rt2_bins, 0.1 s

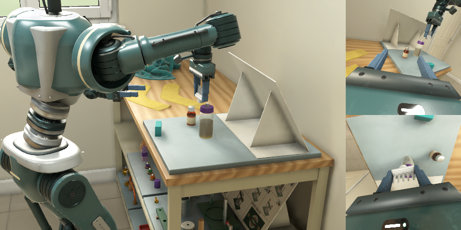R 477 -169 188, -1 -1 -100, 39 92 -1, 56. L 474 165 126, 50 -86 7, -86 -50 1, 80. Base. Camera -643 -1168 692, 65 67 -36, 72 -70 1

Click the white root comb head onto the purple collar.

0 135 128 126 127 127 121 145 128 128 128 128 128 128 70 128 128 128
